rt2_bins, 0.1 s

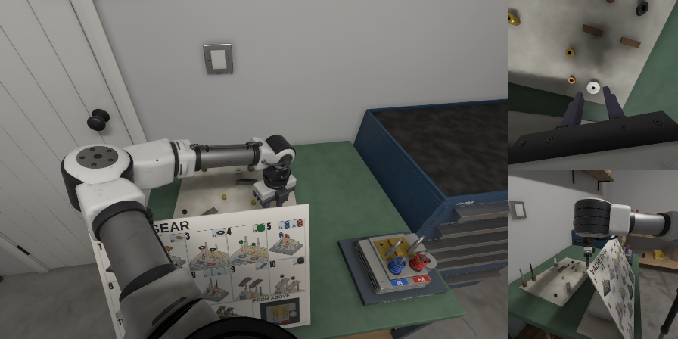R 684 -126 57, 0 0 -100, 38 -92 0, 36. Base. Camera 251 -11 657, 71 -10 -70, -13 -99 0

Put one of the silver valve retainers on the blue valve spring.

0 128 128 121 128 128 128 172 128 128 128
